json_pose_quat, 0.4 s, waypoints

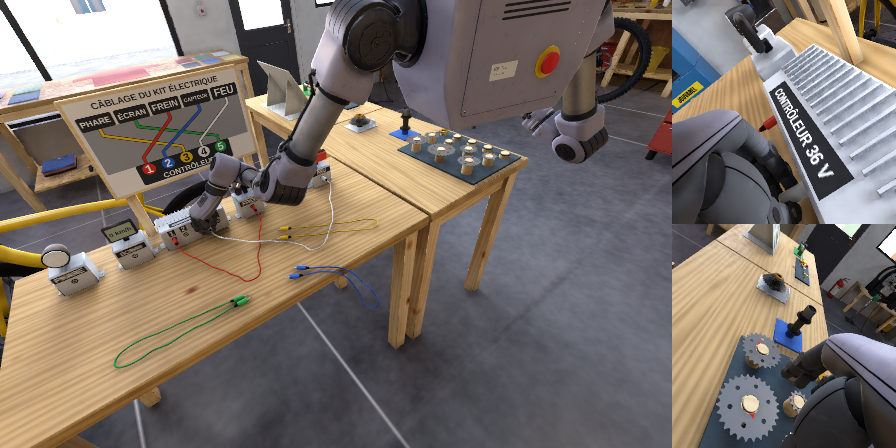R 399 -331 214, 0 2 -100, 100 0 0, 96, tips 15 -12 123, 26 105 124, 5 106 125, -16 106 122, -40 102 103. L 393 625 45, 2 0 -100, 28 -96 0, 5, tips 15 -38 124, 21 -58 125, 5 -56 125, -12 -43 56, -28 -40 51. Base. Camera -501 462 672, 74 -23 -63, -35 -94 -7
{"right": {"position": [0.399, -0.331, 0.214], "rotation": [0.010, -0.708, -0.706, -0.007], "gripper": 0.096, "thumb": [0.015, -0.012, 0.123], "index": [0.026, 0.105, 0.124], "middle": [0.005, 0.106, 0.125], "ring": [-0.016, 0.106, 0.122], "little": [-0.040, 0.102, 0.103]}, "left": {"position": [0.393, 0.625, 0.045], "rotation": [0.001, 0.990, 0.141, 0.010], "gripper": 0.005, "thumb": [0.015, -0.038, 0.124], "index": [0.021, -0.058, 0.125], "middle": [0.005, -0.056, 0.125], "ring": [-0.012, -0.043, 0.056], "little": [-0.028, -0.040, 0.051]}, "base": [0.000, 0.000, 0.000]}

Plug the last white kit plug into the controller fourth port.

{"right": {"position": [0.400, -0.330, 0.214]}, "left": {"position": [0.407, 0.626, 0.049], "rotation": [0.002, 0.990, 0.137, 0.018], "gripper": 0.000, "thumb": [0.019, -0.063, 0.113], "index": [0.020, -0.043, 0.119], "middle": [0.005, -0.043, 0.119], "little": [-0.027, -0.040, 0.051]}, "base": [0.000, 0.000, 0.001]}
